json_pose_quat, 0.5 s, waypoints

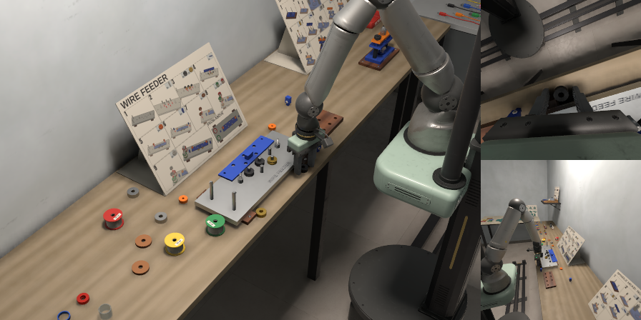R 328 246 15, 0 0 -100, 26 97 0, 46. Base. Camera -333 1532 1201, 44 -64 -63, -82 -57 0
{"arm": {"position": [0.328, 0.246, 0.015], "rotation": [0.000, 0.129, 0.992, -0.002], "gripper": 0.046}, "base": [0.000, 0.000, 0.000]}

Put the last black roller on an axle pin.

{"arm": {"gripper": 0.000}}
